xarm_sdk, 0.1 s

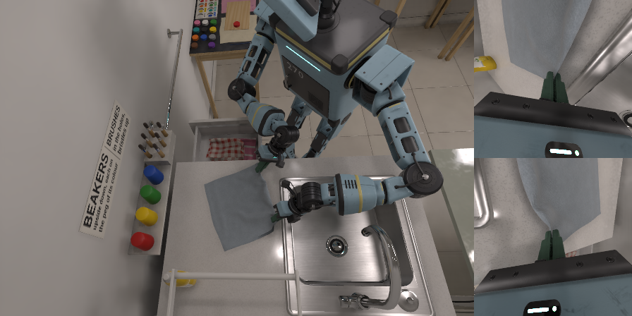R 449 126 954, 61 -9 -79, 72 -35 60, 2. L 536 326 959, 53 -23 -81, -73 35 -58, 2. Base. Camera 711 498 1975, -20 -41 -89, -79 61 -11
right.set_servo_cartesian([448.7, 126.0, 954.0, 143.0, -8.4, 70.5])
right.set_gripper_position(17)
left.set_servo_cartesian([535.8, 325.6, 958.7, -144.5, 1.2, -114.7])
left.set_gripper_position(18)
base.move(0.0, 0.0, 0.0)

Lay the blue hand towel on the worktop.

right.set_servo_cartesian([442.3, 129.0, 945.0, 143.1, -8.5, 70.4])
right.set_gripper_position(24)
left.set_servo_cartesian([529.5, 328.6, 949.7, -144.6, 1.3, -114.8])
left.set_gripper_position(24)
